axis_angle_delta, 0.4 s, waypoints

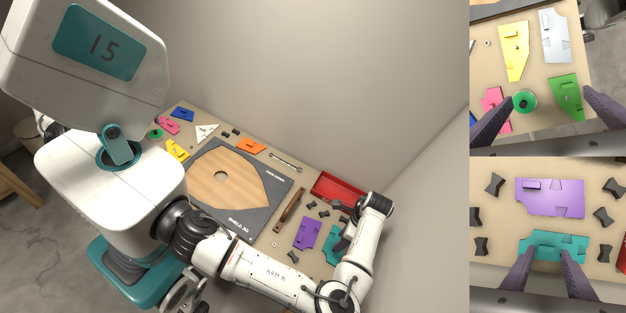R 409 -560 63, 0 0 -100, 100 1 0, 48. L 329 320 137, 0 -1 -100, -100 9 0, 128. Base. Camera -87 -414 882, 55 34 -76, 58 -81 5

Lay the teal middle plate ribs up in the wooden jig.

right position: -0.2 -0.1 -3.7; rotation: 0.31 0.95 -0.01 0.5
left position: 0.0 0.0 0.0
base: 0.0 0.0 0.0
